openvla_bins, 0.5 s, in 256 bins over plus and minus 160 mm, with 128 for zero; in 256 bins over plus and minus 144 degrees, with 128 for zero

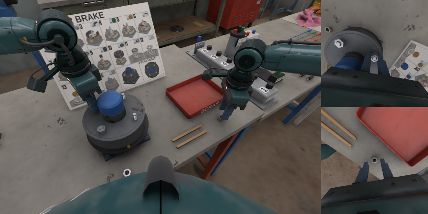R 216 16 528, 1 67 74, 10 -74 67, 34. L -196 -6 452, 0 66 75, -65 -57 50, 18. Base. Camera 450, 0 -66 -75

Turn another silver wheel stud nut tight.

128 128 128 128 128 128 79 128 128 128 128 125 125 66 128 128 128
